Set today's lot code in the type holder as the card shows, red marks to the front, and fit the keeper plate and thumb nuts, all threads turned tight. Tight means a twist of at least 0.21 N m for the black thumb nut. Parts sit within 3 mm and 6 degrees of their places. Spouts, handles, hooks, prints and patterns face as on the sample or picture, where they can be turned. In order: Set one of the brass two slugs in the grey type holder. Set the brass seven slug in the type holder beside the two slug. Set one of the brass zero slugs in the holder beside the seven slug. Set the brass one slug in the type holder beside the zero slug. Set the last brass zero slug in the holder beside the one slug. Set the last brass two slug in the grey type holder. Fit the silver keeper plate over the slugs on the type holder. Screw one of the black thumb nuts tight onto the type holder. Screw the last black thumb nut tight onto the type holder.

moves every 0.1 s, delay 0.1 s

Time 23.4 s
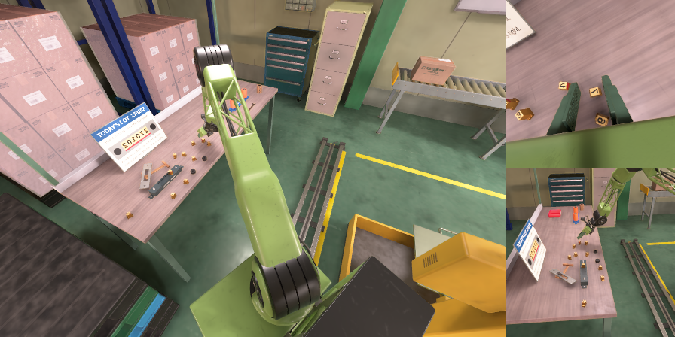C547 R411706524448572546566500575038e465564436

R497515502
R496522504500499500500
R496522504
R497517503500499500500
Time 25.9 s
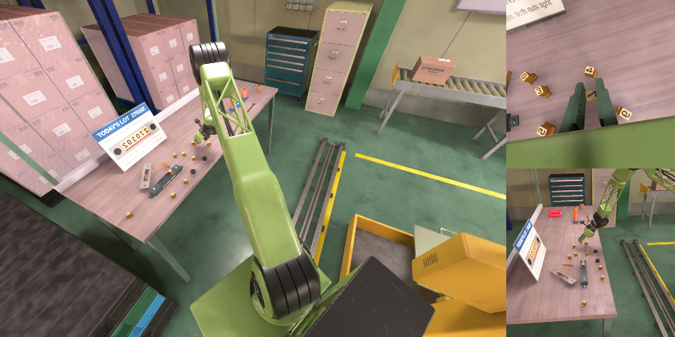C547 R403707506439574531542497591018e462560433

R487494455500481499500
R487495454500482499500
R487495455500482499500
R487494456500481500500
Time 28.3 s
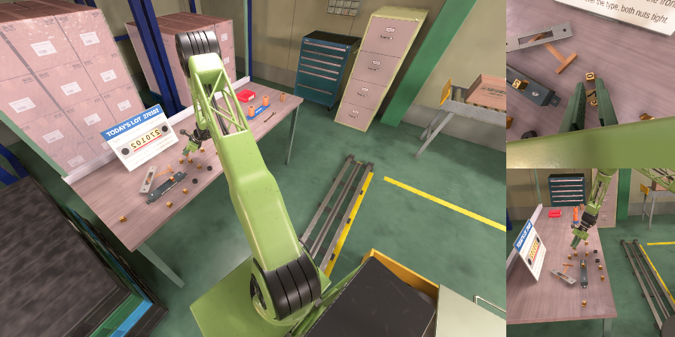C547 R394703472433574500495496600018e457552426

B509464522
B506475515
B502488507
hold
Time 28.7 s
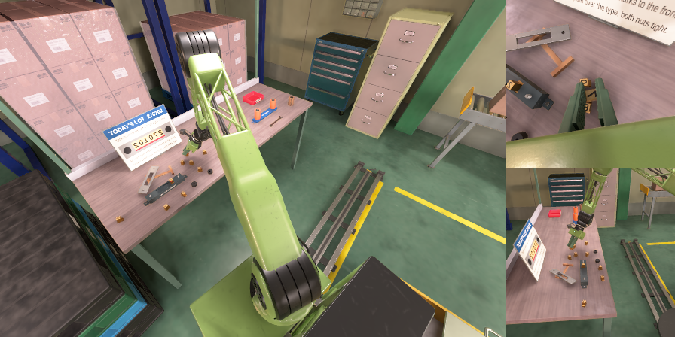C547 R393703472433574500495496600018e456552425

hold
hold
hold
hold
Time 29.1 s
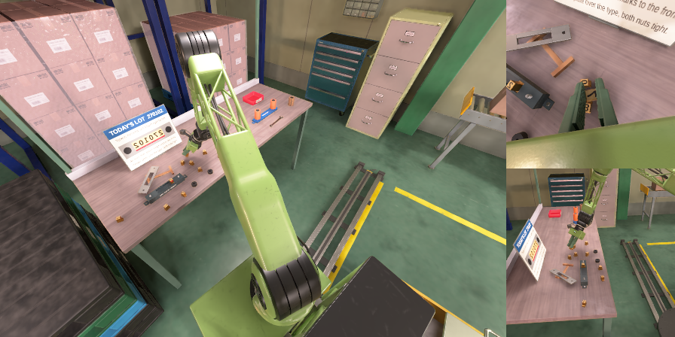C547 R393703472433574500495496600018e456552426

hold
R498499492500497500500
R495499482500493500500
R492499470499488500500
R490498461499484500500
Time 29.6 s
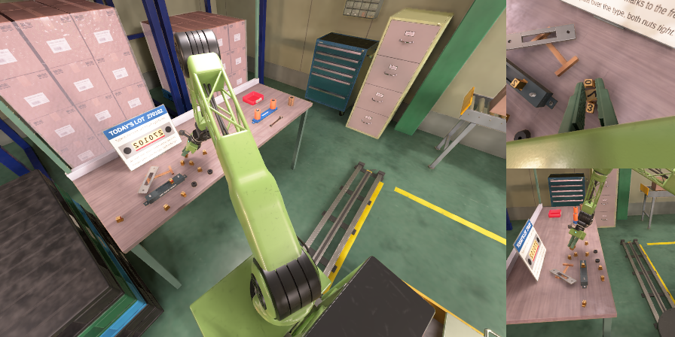C547 R392702469433574497491495599018e455551425

R488498456498481500500
R488498455498481500500
R488498457498481501500
R489497457498481501500
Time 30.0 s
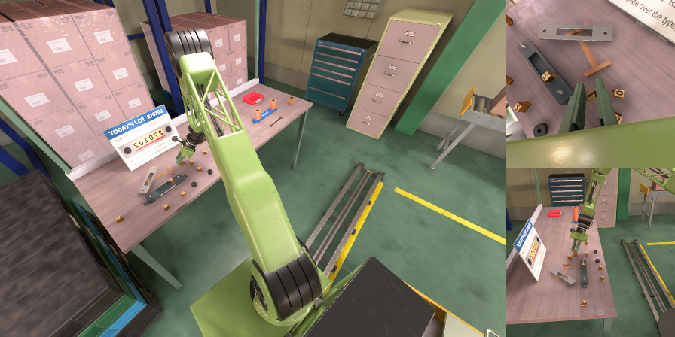C547 R388702451436574479466497594018e450550422

R489498457498480500500
R489499458499481500500
R489499460499481500500
R491500462498482500500
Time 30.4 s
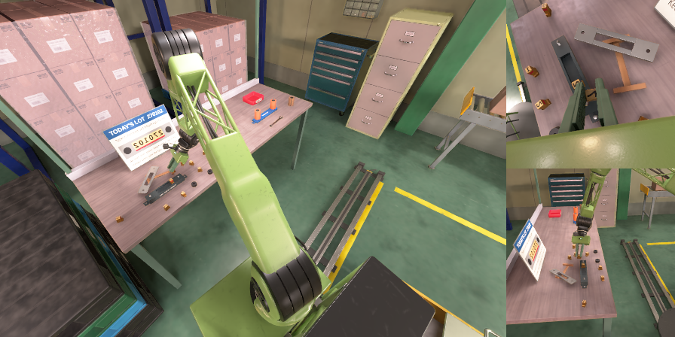C547 R383701433444573461441499581018e442549417

R492506469498486500500
R495512479499490500500
R497515489499494500500
R499515496
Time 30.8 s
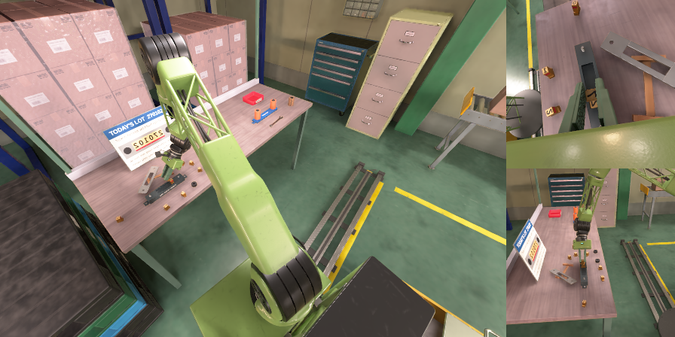C547 R379703420454572448425500567018e434552414

R500511500
R500505500
R500501500
hold
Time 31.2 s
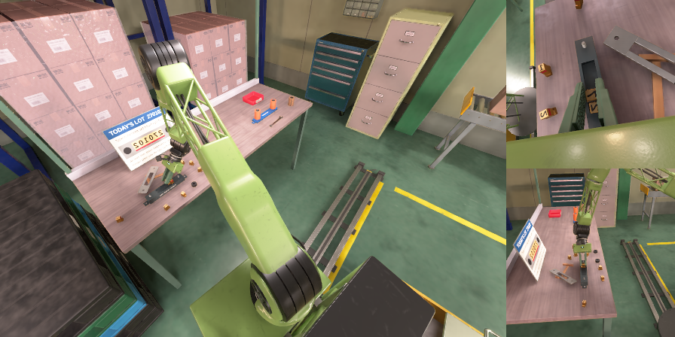C547 R379708418455572447424500565018e432556415

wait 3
R500501501
R500502501
R501503501
R501503500
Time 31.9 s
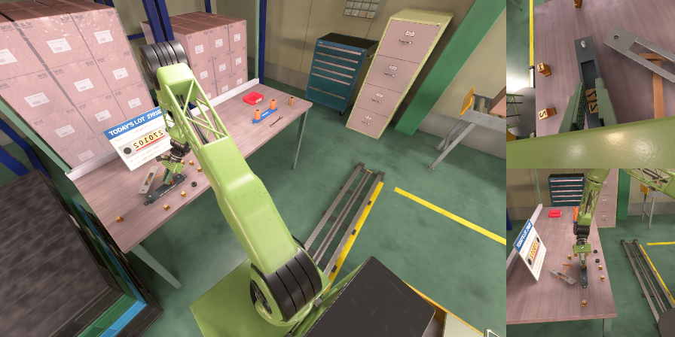C547 R379709419455572447424500565018e432557415

R500504500
R500505500
R501505501
R501504501
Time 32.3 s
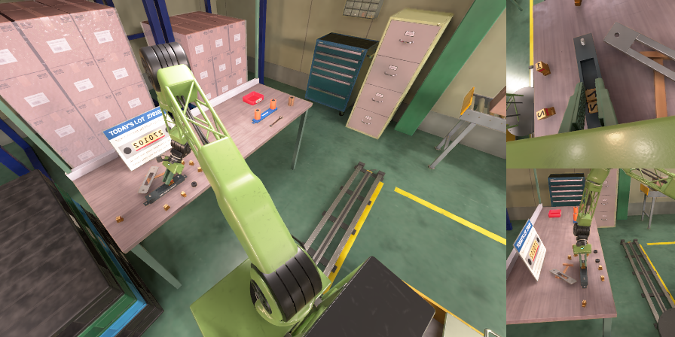C547 R379710419455572447424500565018e432558416

R501502501
R501501501
hold
hold
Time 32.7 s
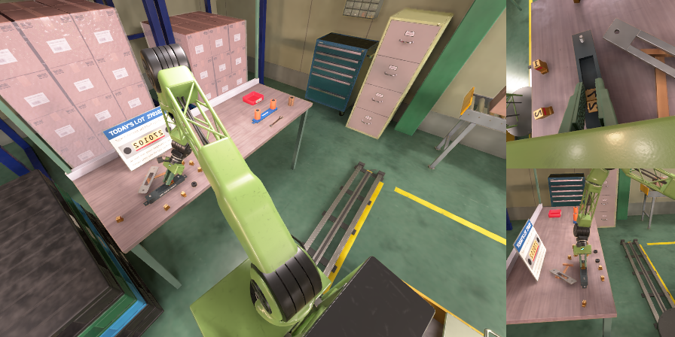C547 R380712419455572447424500565018e432559417

hold
R500500500501500500511
hold
R500500501500500500500
hold
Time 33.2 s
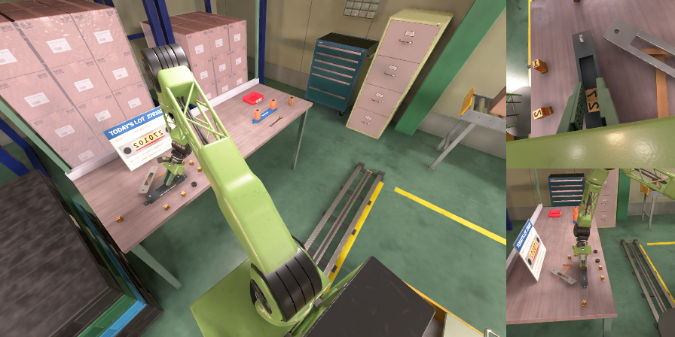C547 R380712419455572447424500565026e432559417

hold
hold
hold
R500495500
R501489500500500500509
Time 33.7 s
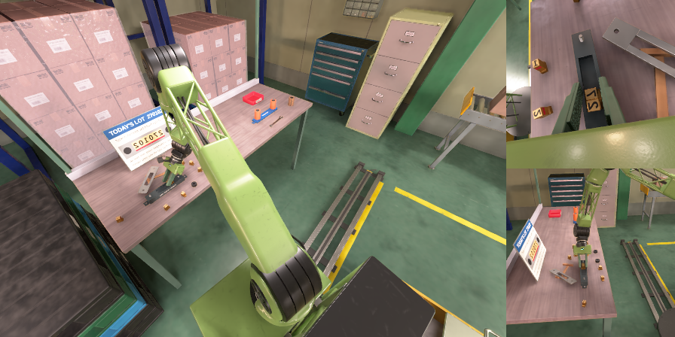C547 R380711419455572447424500565029e432558416

R501484502500501500500
R501483506500504500500
R502488514500509500500
R505495522501514500500
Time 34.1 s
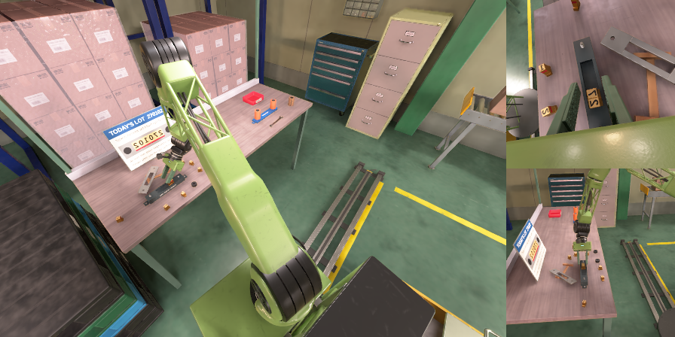C547 R380705421453572449427500568038e434554415

R506500528501517499500
R506501530501518499500
R506501531501519499500
R506502531501519499500
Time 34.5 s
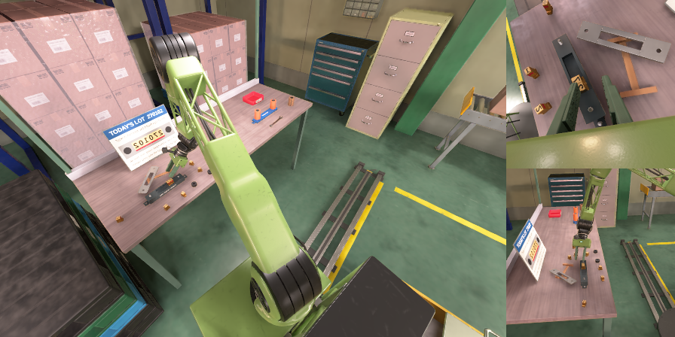C547 R382705433442573463446500584038e441552418

R506501532501518499500
R507501532500518499500
R507502533500519498500
R507502533501519498500
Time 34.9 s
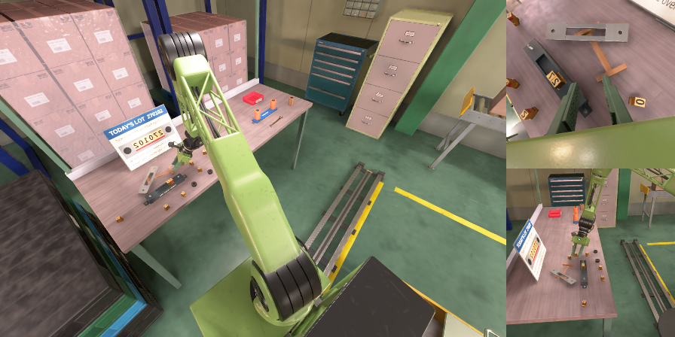C547 R385706447436574480471501596038e446551421

R507501533501518499500
R507501533501518499500
R507502530501517498500
R506501526500515499500
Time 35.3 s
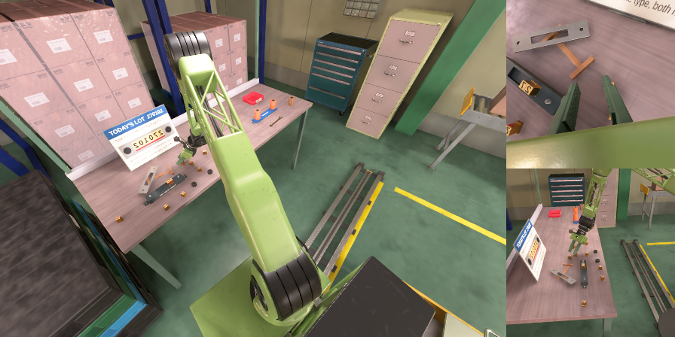C547 R388706461435576498498500600038e449551422

R504500518500510499500
R502501511500506499500
R500500504
hold
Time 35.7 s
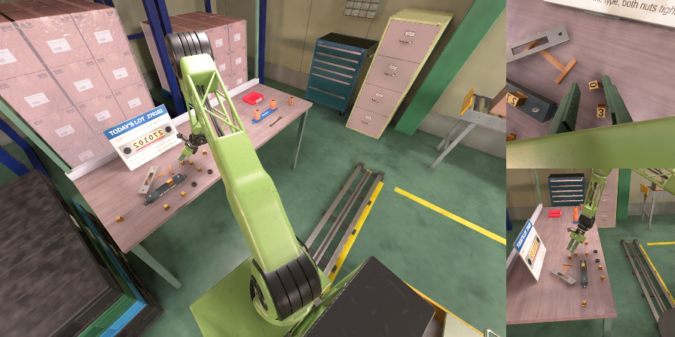C547 R390707468436577507511500599038e451552423

hold
hold
hold
R499507500
R497515500
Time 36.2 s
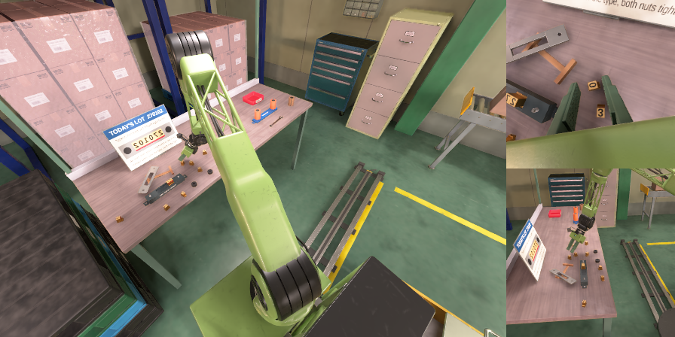C547 R390707468436577507511500599038e450552424

R495522500500499500500
R495523500
R497517501
R498510500
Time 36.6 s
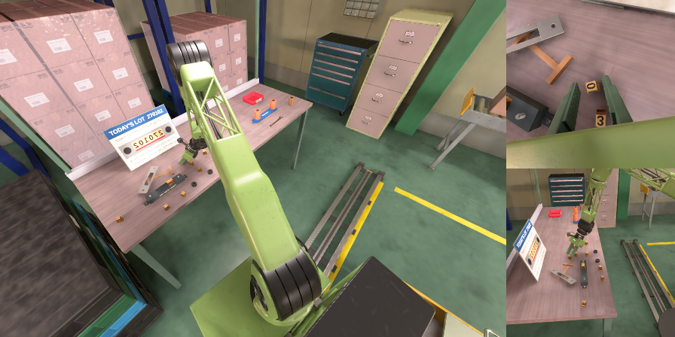C547 R388715468436577506510500600038e448558426

R499503500
R499501500
R500501500500500500472
hold
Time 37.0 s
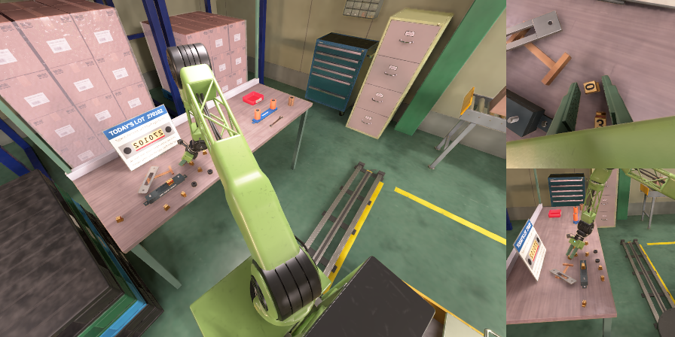C547 R388717468436577506510500599038e447561427

hold
hold
hold
hold
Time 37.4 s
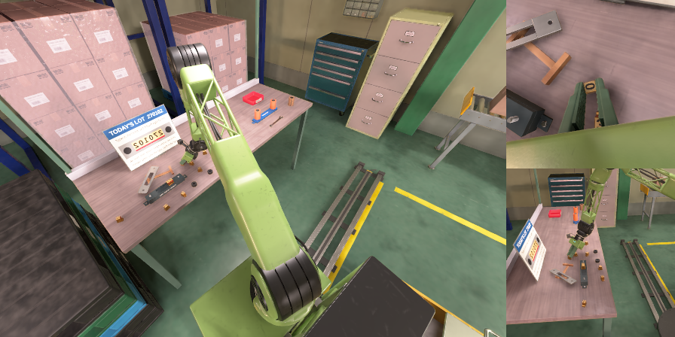C547 R388717468436577506510500599018e447561427

hold
hold
R500494500
R500489500
R500483499501498500500
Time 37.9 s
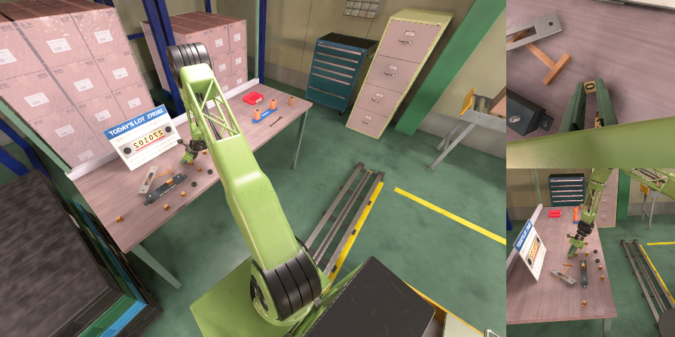C547 R388715468436577506510500599018e448559426

R500482498502496500500
R499486495503491499500
R499492493505486498500
R498497492506483498500
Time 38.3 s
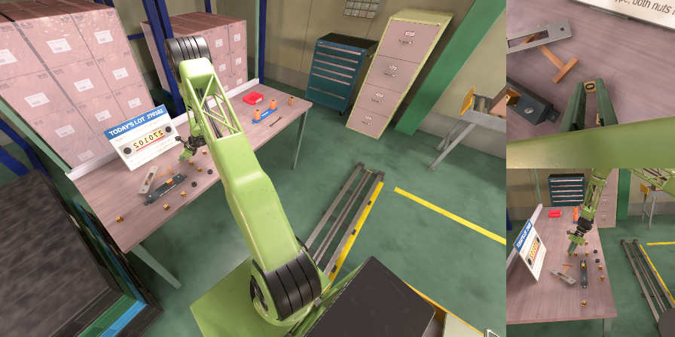C547 R388710466437577503500496600018e448555424

R498498491506482498500
R499499491506481498500
R499499491506481498500
R499498491506482498500
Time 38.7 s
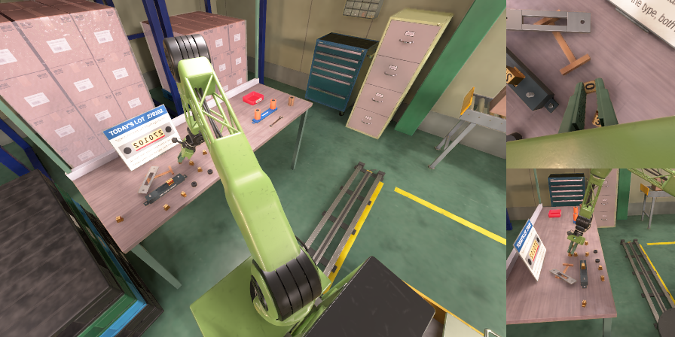C547 R387709463440579493473487595018e448554423

R498498491506482498500
R499499491506481498500
R499499491506481497500
R499498491506482497500
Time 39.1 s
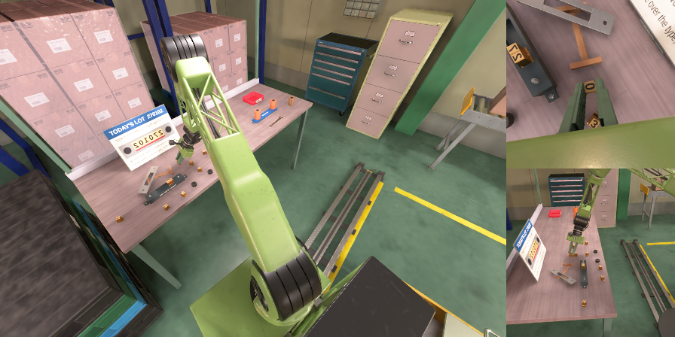C547 R386708459445582485448480583018e446554422

R499498491506482498500
R500499491506482498500
R499499492506482498500
R499498492506481497500
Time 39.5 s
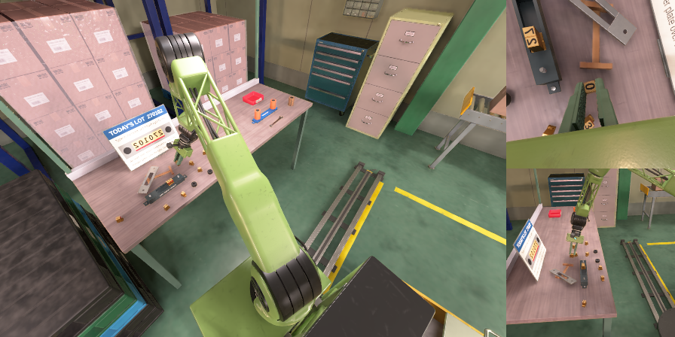C547 R386708455453586479427476564018e444552420

R499499492505481497500
R499499492505482497500
R499498492505482498500
R499498491505481498500
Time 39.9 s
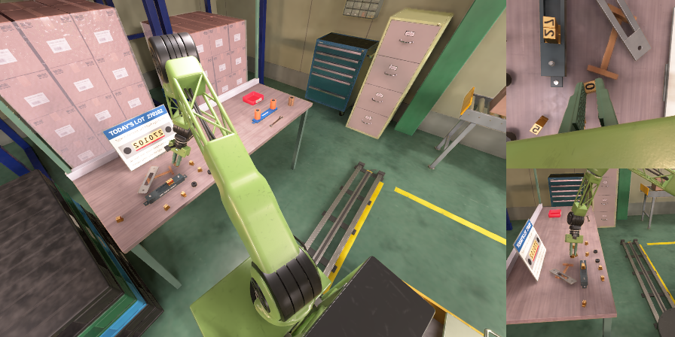C547 R386707451464590474410475536018e439551417

R500498492505481497500
R500498492505481497500
R499498492505481497500
R499499492505481496500
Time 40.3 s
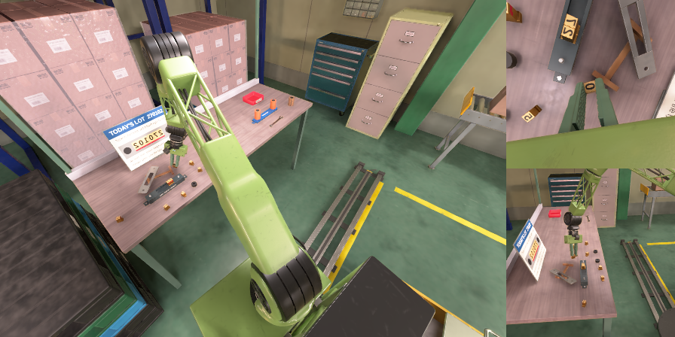C547 R385706448476593472403477507018e435550413

R499499493505482496500
R500498493504482497500
R500498492504481497500
R499499492504481496500
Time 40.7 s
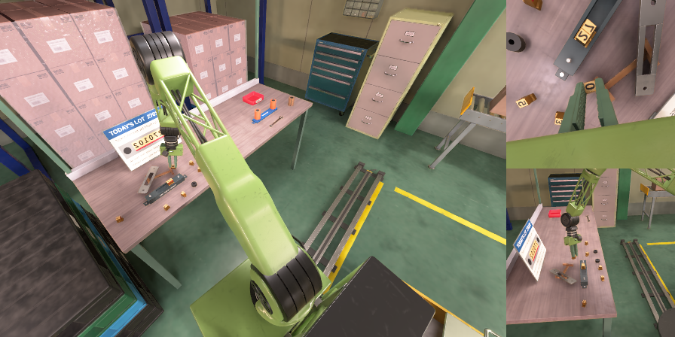C547 R385706444488596473404482478018e430549409

R499499493504481496500
R499499493504481496500
R500498493504481496500
R500498492503482495500
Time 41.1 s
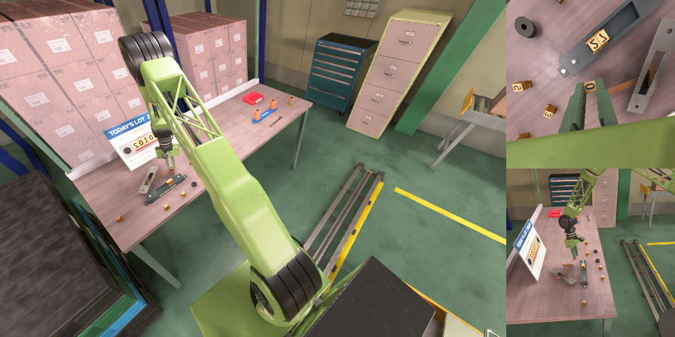C547 R385705441501597478413490451018e425548405

R499498492503482495500
R499499493503481495500
R500498493503481495500
R500498493503481495500
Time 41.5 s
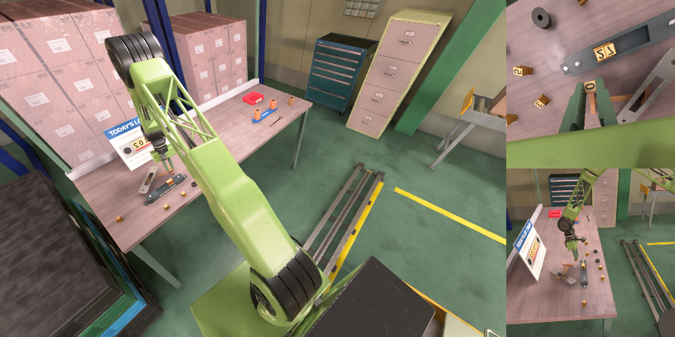C547 R385705438512598483428497431018e421548401

R499498494503481495500
R499498493502481495500
R500499493502482494500
R500498493502482494500
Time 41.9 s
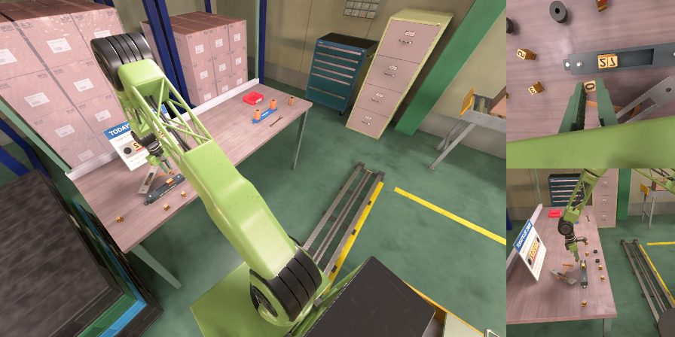C547 R385704435524597493453505412018e414547394

R499498493502481494500
R499498494502481494500
R498498494502482494500
R499498494501482494500
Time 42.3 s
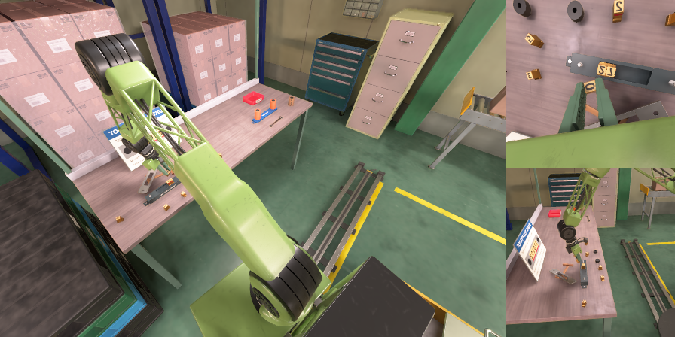C547 R384704433533594503479511403018e409546388

R499498493501482494500
R499498493501481493500
R499498493502481493500
R499498493501482493500
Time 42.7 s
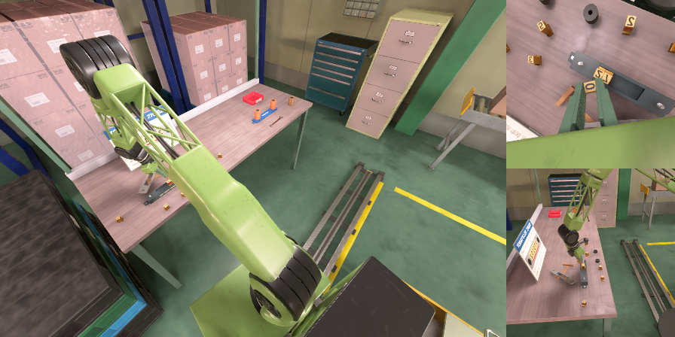C547 R384703430539591513505512401018e405546384

R499497494501482493500
R499498494501482493500
R499498493501482492500
R499498493500482492500
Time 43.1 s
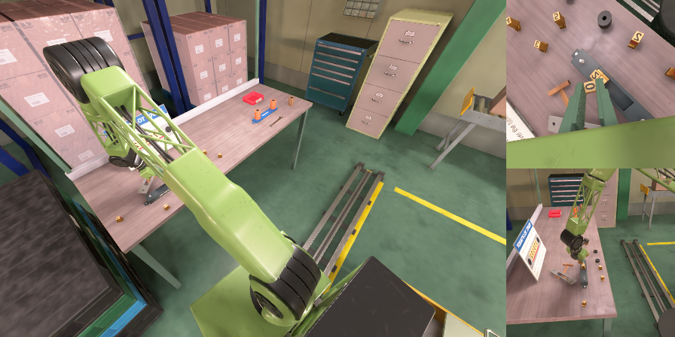C547 R384702427543586527536512407018e400546377

R498498493500482493500
R499498494501482493500
R499498494501482492500
R498498494500483492500
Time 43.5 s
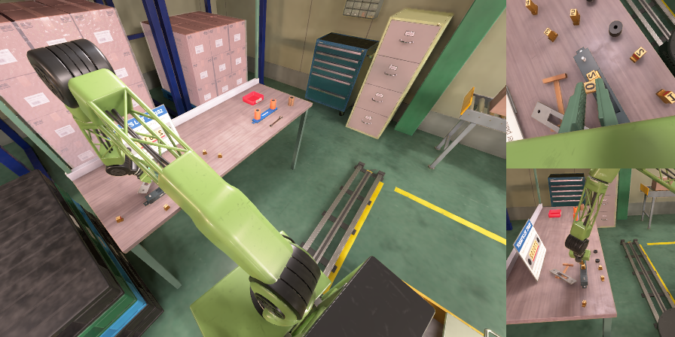C547 R383701424544581540560507420018e396546371

R498500494500484492500
R499506495500487494500
R499512496500491496500
R500515498500495498500
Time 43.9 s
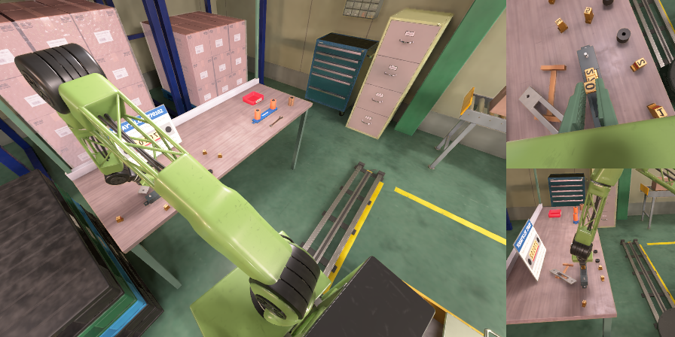C547 R382703422542577547574501433018e393547368

R500515499
R500511500
R500506501500500500500
hold
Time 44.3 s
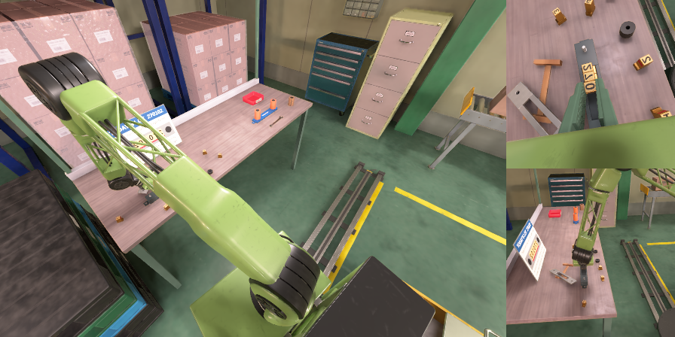C547 R382708422542577549576500435018e390552369

hold
hold
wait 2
R500501500
hold
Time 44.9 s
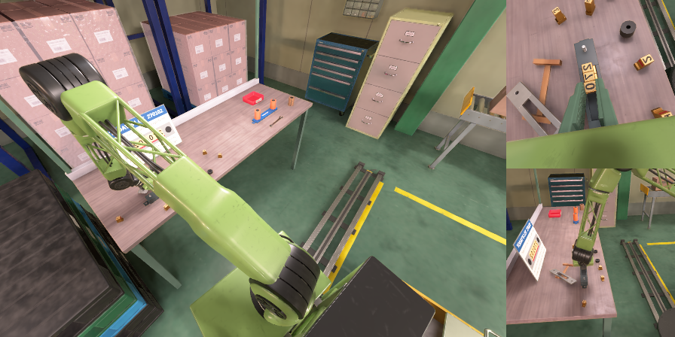C547 R382709422542577549576500435018e390552369

R500503501
R501504501
R501505501
R500504500
